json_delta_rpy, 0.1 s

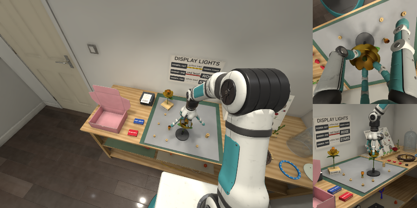R 546 123 201, 0 0 -100, 96 28 0, 45, tips 0 -30 146, 103 -33 138, 18 25 147, -18 25 146, -107 -35 135. Base. Camera 19 206 937, 64 16 -75, 24 -97 0

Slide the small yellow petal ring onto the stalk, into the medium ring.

{"arm": {"position": {"x": 0.2, "y": 0.5, "z": 8.3}, "index": {"index_x": 5.2, "index_y": -1.2, "index_z": -4.9}, "little": {"little_x": -2.6, "little_y": -1.2, "little_z": -2.8}}}
